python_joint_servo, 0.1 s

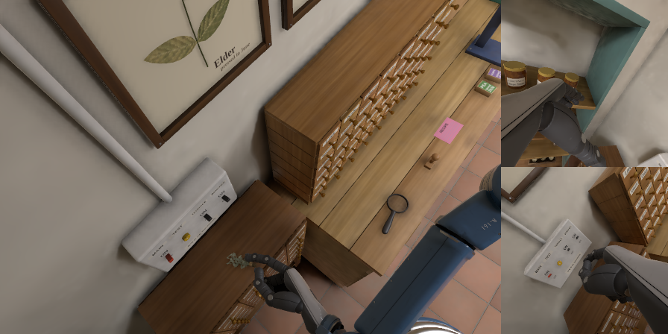R joints 84 -3 -112 84 -164 76 21, 828 280 441, 68 67 -30, 61 -74 -28, 0, tips 47 111 134, 41 156 172, 8 57 91, -14 53 83, -32 53 77. L joints -5 140 11 145 -115 80 13, 590 447 739, 79 9 -60, 12 -99 0, 136, tips 21 15 175, 30 -148 177, 6 -149 178, -18 -150 173, -40 -147 146. Torso joints 720. Camera 711 251 1255, 39 -26 -89, -73 -67 -13
right.servo_j([1.467, -0.058, -1.951, 1.468, -2.856, 1.328, 0.366])
right.gripper.move(0.000)
right.move_thumb(0.047, 0.111, 0.134)
right.move_index(0.041, 0.156, 0.172)
right.move_middle(0.008, 0.057, 0.091)
right.move_ring(-0.014, 0.053, 0.083)
right.move_little(-0.032, 0.053, 0.077)
left.servo_j([-0.091, 2.445, 0.192, 2.522, -2.014, 1.399, 0.223])
left.gripper.move(0.136)
left.move_thumb(0.021, 0.015, 0.175)
left.move_index(0.030, -0.148, 0.177)
left.move_middle(0.006, -0.149, 0.178)
left.move_ring(-0.018, -0.150, 0.173)
left.move_little(-0.040, -0.147, 0.146)
torso.move(0.720)

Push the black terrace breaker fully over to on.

right.servo_j([1.461, -0.054, -1.948, 1.470, -2.864, 1.322, 0.360])
right.move_thumb(0.046, 0.111, 0.134)
right.move_ring(-0.014, 0.053, 0.084)
right.move_little(-0.031, 0.053, 0.078)
left.servo_j([-0.093, 2.445, 0.192, 2.522, -2.015, 1.399, 0.224])
